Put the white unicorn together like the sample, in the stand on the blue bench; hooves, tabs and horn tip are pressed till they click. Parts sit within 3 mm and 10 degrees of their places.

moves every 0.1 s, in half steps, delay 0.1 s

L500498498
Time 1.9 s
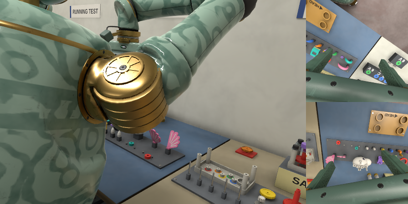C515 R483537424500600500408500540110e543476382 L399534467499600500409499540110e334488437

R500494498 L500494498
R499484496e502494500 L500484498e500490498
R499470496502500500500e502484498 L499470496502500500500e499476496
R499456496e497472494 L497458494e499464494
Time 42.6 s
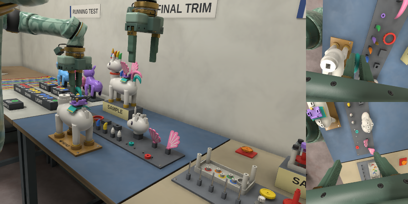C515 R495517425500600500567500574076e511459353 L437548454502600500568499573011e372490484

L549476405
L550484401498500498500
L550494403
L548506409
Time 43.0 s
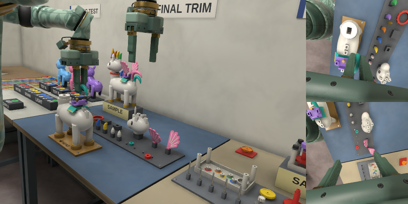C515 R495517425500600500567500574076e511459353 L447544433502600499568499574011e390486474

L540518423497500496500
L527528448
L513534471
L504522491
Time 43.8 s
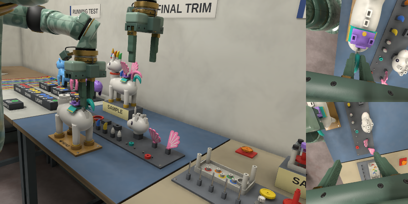C515 R495517425500600500567500574076e511459353 L455551418504600498568499574011e399490467

L500508500
L500514500
L498516500
L498510500
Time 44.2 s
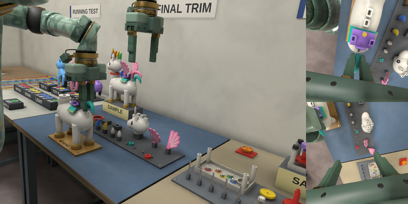C515 R495517424500600500567500574076e511459353 L456553418504600498568499574012e399492467

L498504500
hold
hold
L498518500
L496530501
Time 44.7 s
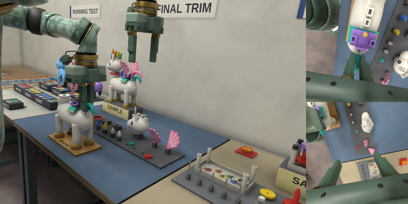C515 R495517424500600500567500574076e511459353 L456554418504600498568499574012e399493466

L496532501
hold
hold
hold
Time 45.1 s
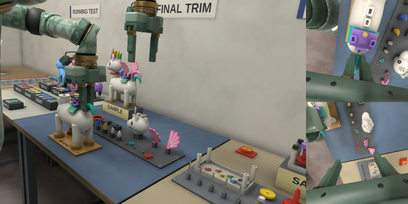C515 R495517424500600500567500574076e511459353 L456554418504600498568499574012e399493466

L496516501
L496504501
L496498501
L496494501
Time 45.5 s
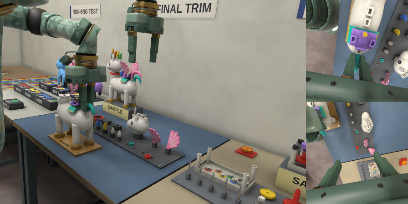C515 R495518425500600500567500574076e511459353 L456554418504600498568499574012e399493467

hold
hold
L496494501500500502517
hold
hold
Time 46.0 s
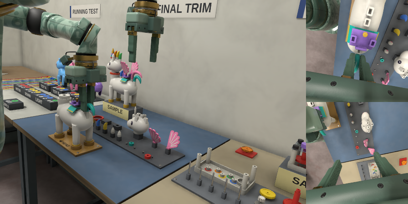C515 R495517425500600500567500574076e511459353 L456554418503600497568500574028e399492467

hold
L502496500
L500476500
L496456503
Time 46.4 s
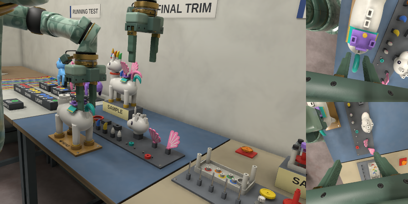C515 R495517425500600500567500574076e511459353 L456551418503600498568500574029e399490467

L490456520
L482468542e469486528
L473486570e453500540
L465504590500500502500e438508547
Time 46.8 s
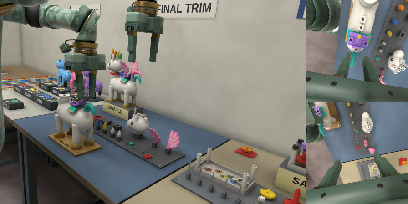C515 R495517425500600500567500574076e511459353 L452545427503600498568499574029e393487472

L460514599502500502500e429516546
L460520597
L460528597502500502500
L462532597
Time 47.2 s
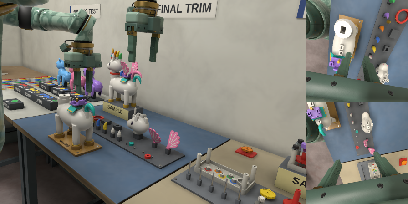C515 R495517425500600500567500574076e511459353 L445548446503600498568499573029e377491481

L460534597502500502500
L460532597502500502500
L461532595
L462534597502500502500
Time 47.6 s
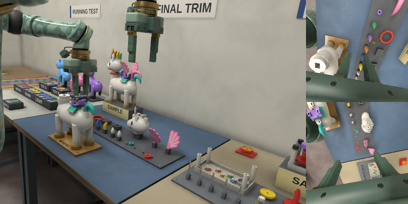C515 R495517425500600500567500574076e511459353 L435556470502600499568500573029e364496485

L461534595
L461534595502500502500
L462532597502500502500
L463530593
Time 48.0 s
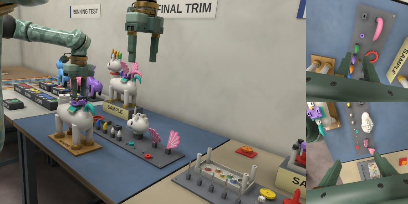C515 R495517425500600500567500574076e511459353 L428563491501600499568500573029e355500486

L467528582502500502500
L474522564
L482514542
L490506522
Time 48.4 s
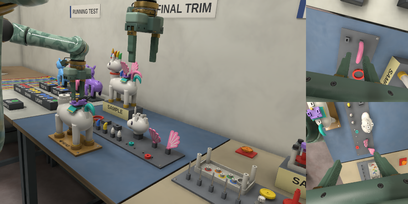C515 R495517425500600500567500574076e511459353 L422568504500600499568500573029e352503486

L498502509
hold
L500498498
hold
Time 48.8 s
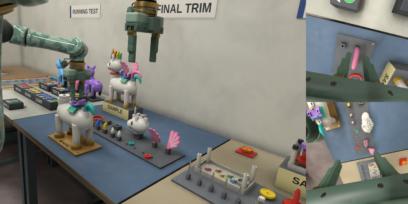C515 R495517425500600500567500574076e511459353 L421569506500600500568500573029e352503486

L500502498
L500516500
L500532500
L500540498
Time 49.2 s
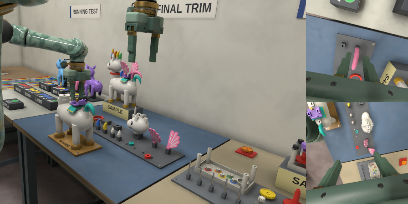C515 R495517425500600500567500574076e511459353 L421572506500600500568500573029e353505485

L500540498
L500534498
L500524498
L498512500502500500500
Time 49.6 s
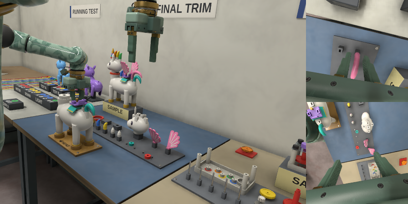C515 R495517425500600500567500574076e511459353 L422580506500600500568500573029e354509484

hold
hold
L500500500500500500472
hold
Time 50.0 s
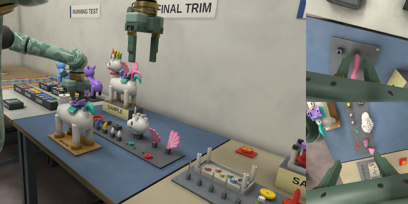C515 R495517425500600500567500574076e511459353 L421580506500600500568500573026e354509484

hold
hold
L500494498
L501476494
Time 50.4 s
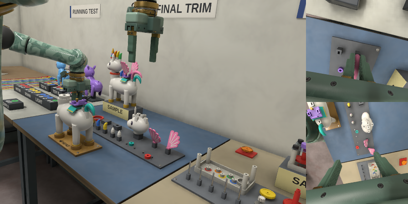C515 R495517425500600500567500574076e511459353 L421580506500600500568500573011e354509484

L505456485
L516446454
L526448426
L534454412498500498500
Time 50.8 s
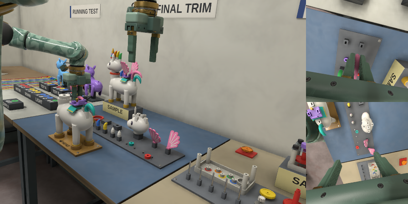C515 R495517425500600500567500574076e511459353 L425570497500600501568499573011e353504486

L537458405
L536460401
L536460401
L536460399498500498500
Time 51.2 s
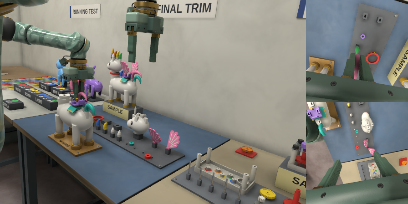C515 R495517425500600500567500574076e511459353 L432561476501600501568499573011e360500486

L536460403
L536460403498500498500
L536460401
L536460401498500498500
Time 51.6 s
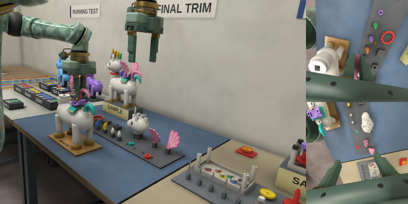C515 R495517425500600500567500574076e511459353 L440553455502600500568498573011e372495483

L534460404
L534464402
L536470401498500498500
L535482406
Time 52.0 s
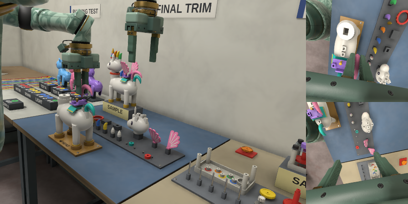C515 R495517425500600500567500574076e511459353 L447546434503600500568498573011e387488476

L531496417498500498500
L521512441
L510522469
L504522487
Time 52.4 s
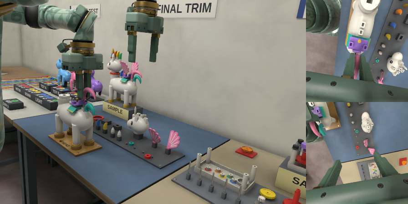C515 R495517425500600500567500574076e511459353 L452548421503600499568499573011e396488469

hold
hold
hold
L498502500
L498506500
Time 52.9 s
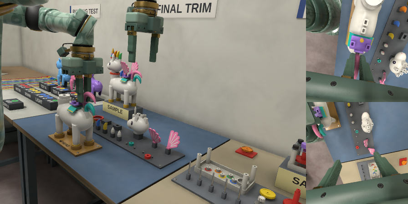C515 R495517425500600500567500574076e511459353 L452549421503600499568499573011e396489469

L500512500
L500516500
hold
L498502500
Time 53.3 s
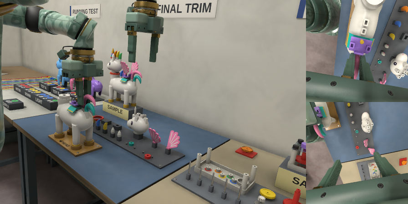C515 R495517425500600500567500574076e511459353 L452551421503600499568499573011e396491469

hold
hold
L498516500
L498530500
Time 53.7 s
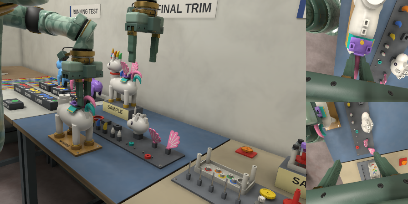C515 R495517424500600500567500574076e511459353 L452552421504600498568499573012e396492469

L498528500
hold
hold
hold
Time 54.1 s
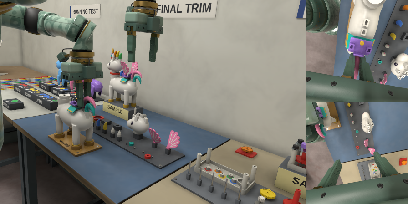C515 R495517424500600500567500574076e511459353 L452552421505600498568498573011e396492470

L498514500
L498502500
L498498500
L498494498
L500492498
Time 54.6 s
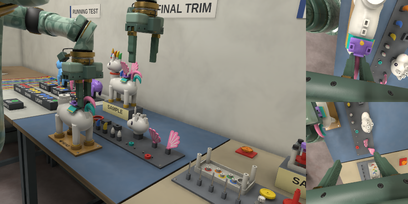C515 R495518425500600500567500574076e511459353 L452552421503600498568499573011e396492469

hold
hold
L500492498500500500517
hold
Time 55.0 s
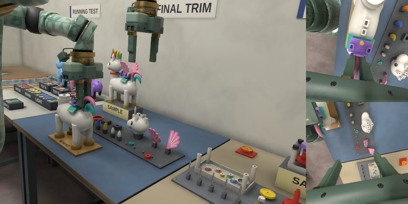C515 R495517425500600500567500574076e511459353 L452552421503600498568499573016e396492469

hold
L498500500
L498488500
L498466500
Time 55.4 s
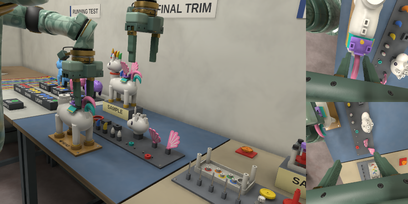C515 R495517425500600500567500574076e511459353 L452550421503600498568499573028e396490469

L498448502
L497444507
L494462520
L490490541
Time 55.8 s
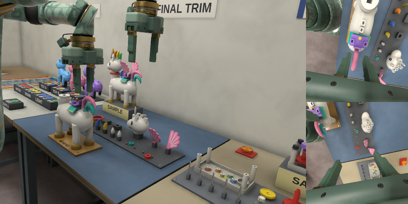C515 R495517424500600500567500574076e511459353 L451540424503600498568499573028e395483471

L484516562502500502500e465522527
L478532578
L478540588502500502500
L477544590
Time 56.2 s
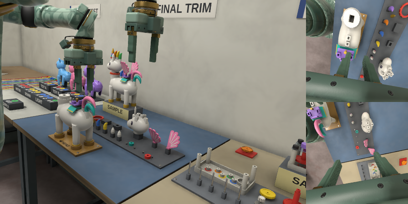C515 R495517425500600500567500574076e511459353 L448546439502600499568499573028e385489478

L476548588502500502500
L478554586
L479560581502500502500
L480564577
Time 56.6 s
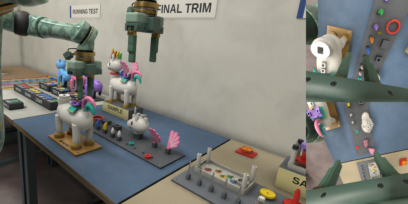C515 R495517425500600500567500574076e511459353 L443559460501600500568500573028e375497482

L480564573502498502500
L482558565502498502500
L488544551502500502500
L491530536
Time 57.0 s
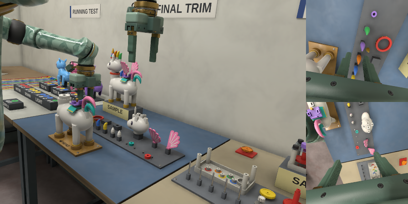C515 R495517425500600500567500574076e511459353 L440570472500600500568500574028e369505482

L496516519
hold
L500500500
hold
hold
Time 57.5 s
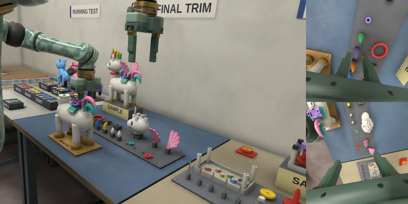C515 R495517425500600500567500574076e511459353 L440572475500600500568500574028e368506482

L498520498
L498538498
L500540498
L500530500
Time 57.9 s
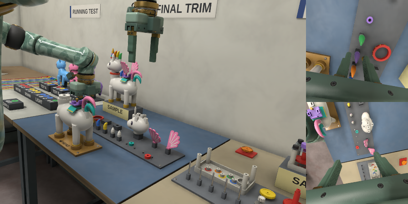C515 R495517425500600500567500574076e511459353 L440578474500600500568500574028e369510481

L500516500
hold
hold
L500500498500500500472
hold
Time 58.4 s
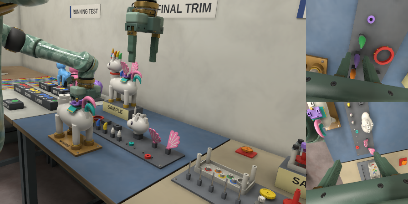C515 R495517425500600500567500574076e511459353 L440580474500600500568500574017e369511480

hold
hold
L500494500
L499474496
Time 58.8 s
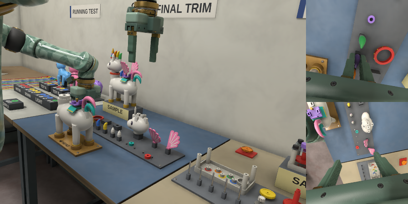C515 R495517425500600500567500574076e511459353 L440580474500600500568500574012e369511480

L500450488
L501430465
L502422445
L503420430
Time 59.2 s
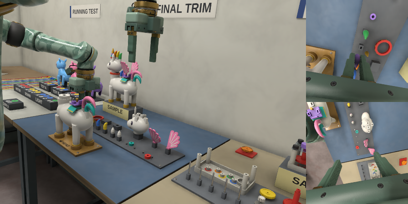C515 R495517425500600500567500574076e511459353 L440567468500600501568499574012e369503482

L504422424
L504426424
L504432426
L505446430
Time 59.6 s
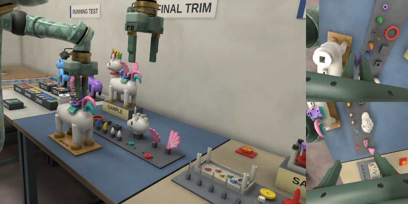C515 R495517425500600500567500574076e511459353 L441550450500600501568499574012e375492482

L504460428
L504476424
L505486420
L504502436
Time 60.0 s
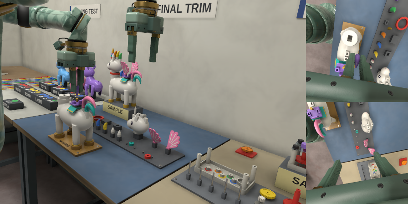C515 R495517425500600500567500574076e511459353 L441545434499600502568499574012e384486478

L501516463
L499514484
L499506496
hold
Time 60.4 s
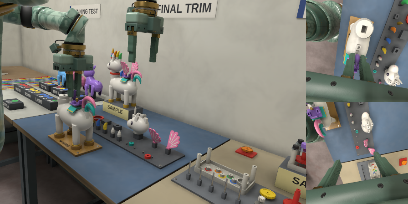C515 R495517425500600500567500574076e511459353 L442548431499600501568499574012e387487477

hold
L500502498
L500508498
L500514500
L500516500
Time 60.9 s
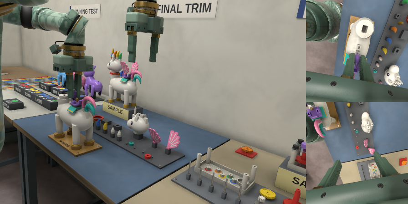C515 R495517425500600500567500574076e511459353 L442550431499600501568500574012e387489476

hold
hold
hold
L500516500
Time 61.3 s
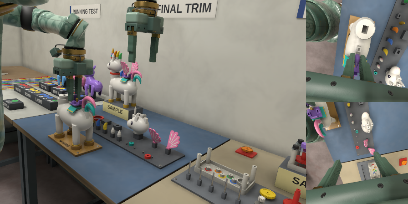C515 R495517425500600500567500574076e511459353 L442551431499600501568500574012e387490476

L500530500
L498528500
L498528498500500500500
Le498526498
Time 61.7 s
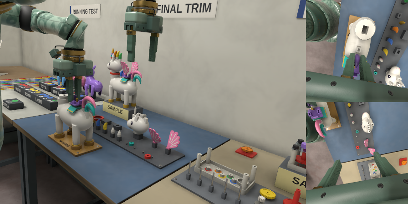C515 R495517424501600500567500574076e511459353 L442552431501600502568498573013e386490476

hold
hold
L500514498
L500502498
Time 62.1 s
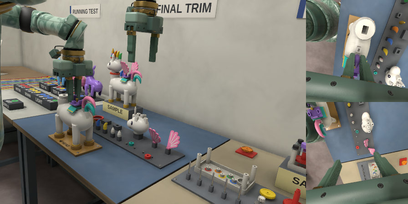C515 R495517424500600500567500574076e511459353 L442552431501600502568498573012e386491476

L500496498
L500494498
L500492498
hold
